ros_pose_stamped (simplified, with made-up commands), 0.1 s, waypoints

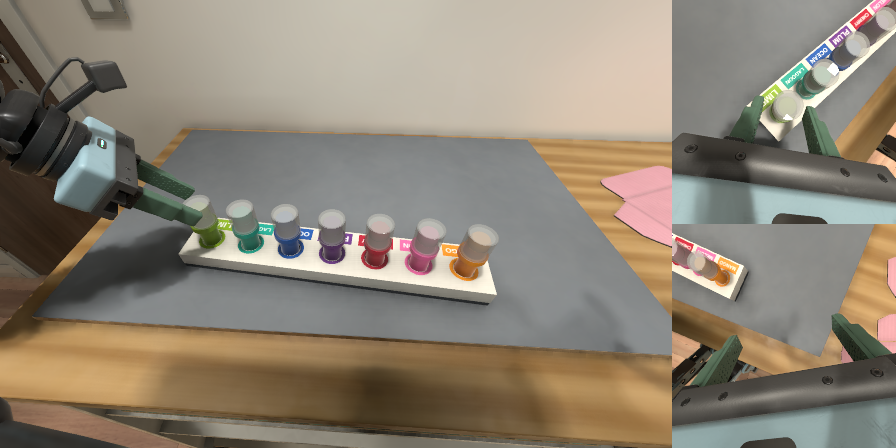R 432 -324 181, 38 32 -87, 63 -77 -1, 110. L 459 259 120, 38 -47 -80, -78 -63 0, 48. Base. Head 10 46. Camera 219 14 368, 68 12 -72, 17 -98 0
right_pose: {position: {x: 0.4316, y: -0.3238, z: 0.1811}, orientation: {x: -0.911, y: -0.323, z: -0.241, w: 0.092}}
right_gripper: {position: 0.1100}
left_pose: {position: {x: 0.4586, y: 0.2594, z: 0.1201}, orientation: {x: 0.855, y: -0.410, z: 0.286, w: 0.137}}
left_gripper: {position: 0.0484}
base: {forward: 0.0000, left: 0.0000, turn_left: 0.000}
head: {pan: 0.175, tilt: 0.803}

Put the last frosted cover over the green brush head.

right_pose: {position: {x: 0.4310, y: -0.3243, z: 0.1811}, orientation: {x: -0.911, y: -0.323, z: -0.241, w: 0.091}}
left_pose: {position: {x: 0.4499, y: 0.3115, z: 0.1610}, orientation: {x: 0.894, y: -0.347, z: 0.265, w: 0.104}}
base: {forward: -0.0006, left: -0.0002, turn_left: 0.000}
head: {pan: 0.175, tilt: 0.801}
